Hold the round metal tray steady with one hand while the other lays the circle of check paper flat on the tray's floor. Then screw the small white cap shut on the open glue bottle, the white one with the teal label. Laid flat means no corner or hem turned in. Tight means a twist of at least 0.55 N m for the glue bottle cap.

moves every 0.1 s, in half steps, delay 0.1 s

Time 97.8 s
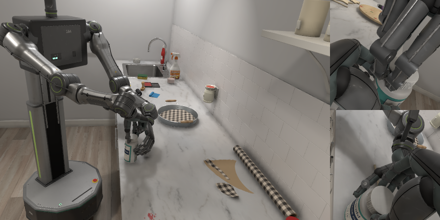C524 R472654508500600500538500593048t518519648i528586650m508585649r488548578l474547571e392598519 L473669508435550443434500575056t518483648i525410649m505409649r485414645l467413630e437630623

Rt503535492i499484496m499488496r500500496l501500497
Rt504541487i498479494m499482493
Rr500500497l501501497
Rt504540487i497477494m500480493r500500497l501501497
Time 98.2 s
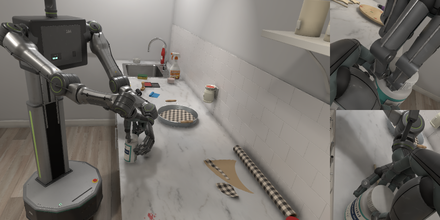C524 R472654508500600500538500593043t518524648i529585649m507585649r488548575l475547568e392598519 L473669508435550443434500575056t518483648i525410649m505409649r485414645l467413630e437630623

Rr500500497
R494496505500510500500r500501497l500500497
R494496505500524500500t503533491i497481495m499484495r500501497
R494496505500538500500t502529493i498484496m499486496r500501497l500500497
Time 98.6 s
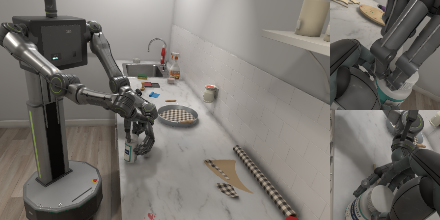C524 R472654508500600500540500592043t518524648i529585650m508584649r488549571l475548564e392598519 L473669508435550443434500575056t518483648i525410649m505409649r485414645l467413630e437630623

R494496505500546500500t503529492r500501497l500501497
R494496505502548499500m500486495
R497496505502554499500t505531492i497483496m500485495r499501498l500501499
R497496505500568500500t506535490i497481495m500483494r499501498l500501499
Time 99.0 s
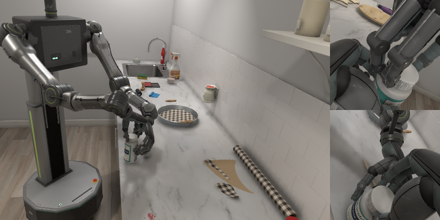C524 R472654508500600500563500578043t516523648i529584650m507585649r489550568l474549561e384611519 L473669508435550443434500575056t517484648i525410649m505409649r485414645l467413630e437630623

R497496505500584500500t507541487i497478494m499480493r499502499
R497496505499596498500
R497496505499602498500
R498496504499606498500
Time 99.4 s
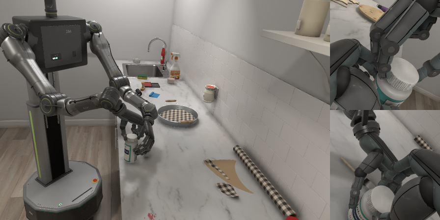C524 R472654508500600500592500538043t516524648i529584650m507585649r488551567l474550560e376625523 L472669508435550443434500575056t517484648i525410649m505409649r485414645l467413630e437630623

R498496504500612500500
R499496506498616501500
R499496506498618501500 Lt503457489
R499496506498616501500
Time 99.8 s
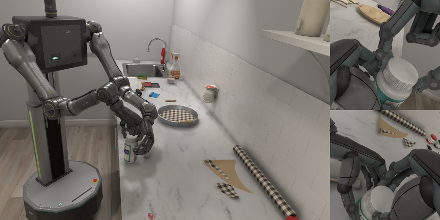C524 R472654508500600501596500473043t516524648i529584650m507584649r488551567l474550560e373636536 L472669508435550443434500575056t517484648i525410649m505409649r485414645l467413630e437630623

R497496505498616501500
R498496507497616502500
R498496507498616504500t508541487
R498496507498608504500
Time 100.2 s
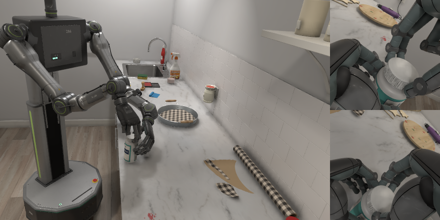C524 R472655508501600501556500417043t517524648i529584650m507584649r488551567l474550560e379637550 L473669508435550443434500575056t518484648i525410649m505409649r485414645l467413630e437630623

R499494506500576503500
R499494506500540503500i496477493
hold
hold
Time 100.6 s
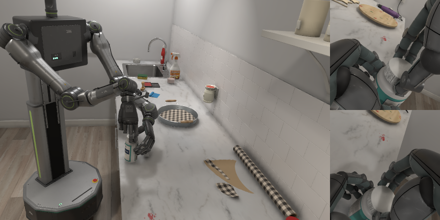C524 R472655508501600499518499402043t516524648i529584649m507585649r488551567l474550560e387630556 L473669508434550444435500576056t518484648i525410649m505409649r485414645l467413630e437629623

hold
R497496505501522502500 L496498501498498501500
R498496507501544502500
R498496507503560500500t510541486
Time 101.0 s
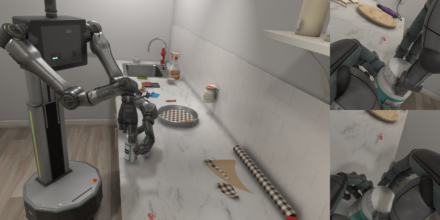C524 R472654508501600499512499401043t515524648i529584649m507585649r488551567l474550560e387629556 L473669508434550444435500576056t517484648i525410649m505409649r485414645l467413630e437629623

R498494504503562500500 Lt505457489r501504499
R497494505503544500500t514541486
R494494502502526503500
R494494502
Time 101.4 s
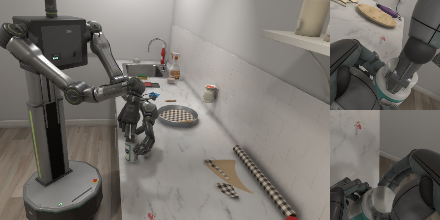C524 R472655508501600499482499402043t513524648i529584649m508585649r488551567l474550560e393622555 L473669508434550444435500576055t516484648i526412649m505409649r486412645l467413630e438629623

hold
Rt516541486m499480492 Lt508458489r500505500
R495494504503506500500
R495496504503522500500
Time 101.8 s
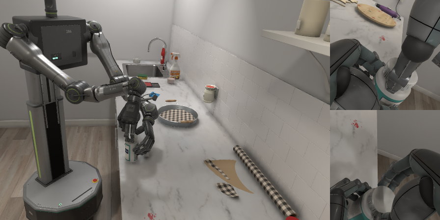C524 R472654508500600499480499402043t514524648i529584649m508585649r488551567l474550560e394620554 L472669508434550444436500577055t516483648i526412649m505409649r486412645l467413630e438629623

R495496504501538502500
R495494504501536502500t516542486m499480493
R494494502 Lt509458489r500506499
Rt517542485
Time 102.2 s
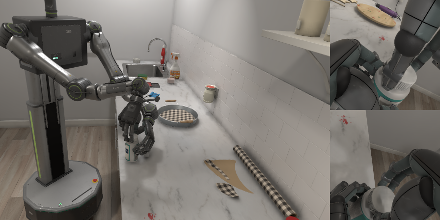C524 R472655508500600499466499406043t514524648i529584649m508585649r488551567l474550560e397615553 L472669508434550445436500577055t515483648i526412649m506409649r486411645l467413630e438629623

hold
hold
Rt514532491i496483495m499485495
Rt505511499i499494499m499495499 Lt510458489m499514496
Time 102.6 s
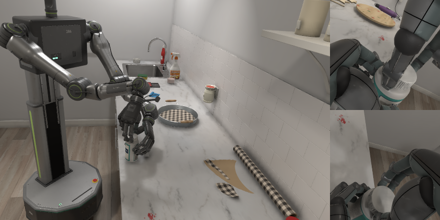C524 R472654508500600499465499406043t514524648i529584649m508585649r488551567l474550560e397615553 L472669508433550445436500577055t516483648i526412649m506409649r486411645l467413630e438628623

Rt500499500i500501500m500501500
hold
hold
Rt500499500i499500500m500502500 Lt501458488i499521494m501512496
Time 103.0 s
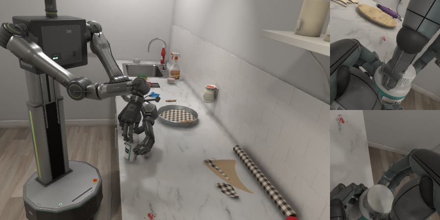C524 R472654508500600500464500407047t514522648i530587650m508586649r488551567l474550560e398614553 L473669508434550443435500576054t523483648i525412649m504411649r485415644l467413630e437629623

Rt500497500i499502500m500503500
Rt501494499i499505499m500507500r500498503l501498502
Rt502494499i499509499m500509500r500497504l500499504 Lt500459489r501504500
Rt503494500i499510500m499511500r500498508l501498507
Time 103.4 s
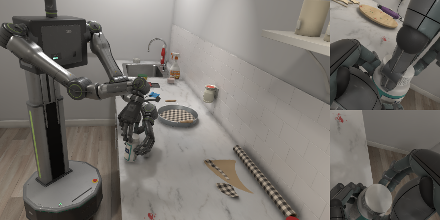C524 R472654508500600500463500407055t514518648i529590649m508591649r488550568l474548561e398614553 L473669508435550443434500575054t523482648i524411649m504410649r485414645l467413630e437630623

Rt503494500i500508500m499509500r500499506 L495494504t498459489
Rt502496500m500504500r500499505l500500502
Rt501498500r500499503l500500502
Rm500499500 Lt499459489r501506499
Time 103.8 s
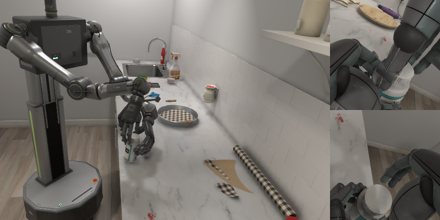C524 R472654508500600500463500407071t518511647i529600649m508601649r488548576l474547567e398614553 L473669508435550443434500575054t522482648i524411649m504410649r485414645l467413630e437630623

R497494502r500500502
R497476502500492500500t500501500l501500502 Lt498459489
R496454501500486500500
R493438498499478498500
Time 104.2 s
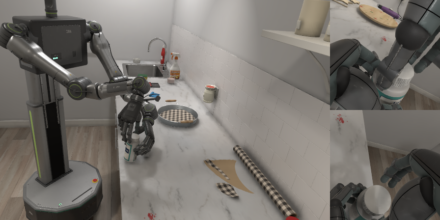C524 R472652509500600500465500406071t518511648i529600649m508600649r488548578l474547570e398614553 L473669508435550443434500575054t521482648i524411649m504410649r485414645l467413630e437630623

R487436493497474500500
R471446480492468499500
R457458465487464500500 Lt498459489
R441472452483462501500
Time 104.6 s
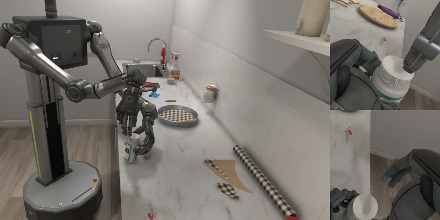C524 R469642506500600498481498402070t518512648i529600649m508600649r488548578l475547570e396617553 L473669508435550443434500575054t520483648i524411649m504410649r485414645l467413630e437630623

R435478447480460501500
R431482445479460499500
R431482445479460499500 L497492502
R434482445479462499500 L499468508500498500500
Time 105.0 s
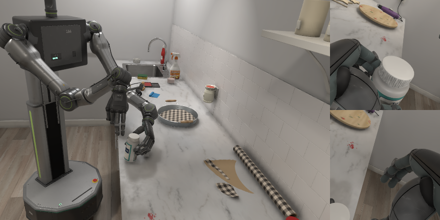C524 R459638497503599487505487401070t518512648i529600649m508600649r488548578l475547570e386630552 L473669508435550443434500575054t519483648i524411649m504410649r485413645l467413630e437630623

R437484450482464499500 L501442514500494500500t498459489i500521495
R446486458484470500500 L504416525499492498500
R458488470487476500500 L506404533500490500500
R474492483 L514408553500488500500
